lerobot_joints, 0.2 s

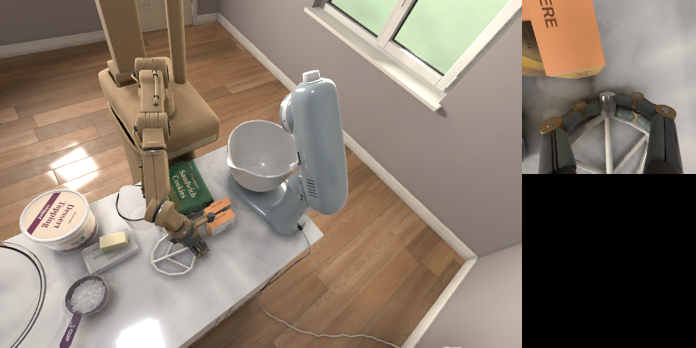R joints 23 80 36 8 72 -48, 517 -96 911, 26 34 -91, 96 -18 21, 15, tips 0 -15 107, 10 12 109, -10 15 108. Torso joints 528. Camera 753 -235 1707, -36 46 -81, 59 78 19
{"j1.pos": 23.4, "j2.pos": 79.6, "j3.pos": 35.7, "j4.pos": 7.8, "j5.pos": 72.2, "j6.pos": -48.2, "grip.pos": 14, "thumb_x.pos": 0.0, "thumb_y.pos": -15.1, "thumb_z.pos": 107.3, "index_x.pos": 9.7, "index_y.pos": 12.4, "index_z.pos": 109.4, "middle_x.pos": -9.7, "middle_y.pos": 15.2, "middle_z.pos": 108.1, "t1.pos": 527.8}

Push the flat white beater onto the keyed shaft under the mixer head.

{"j1.pos": 23.5, "j2.pos": 75.5, "j3.pos": 38.6, "j4.pos": 7.0, "j5.pos": 73.6, "j6.pos": -48.2, "grip.pos": 0, "thumb_x.pos": 0.0, "thumb_y.pos": -1.2, "thumb_z.pos": 98.3, "index_x.pos": 9.7, "index_y.pos": -4.3, "index_z.pos": 99.7, "middle_x.pos": -9.7, "middle_y.pos": 7.2, "middle_z.pos": 104.1, "t1.pos": 527.8}
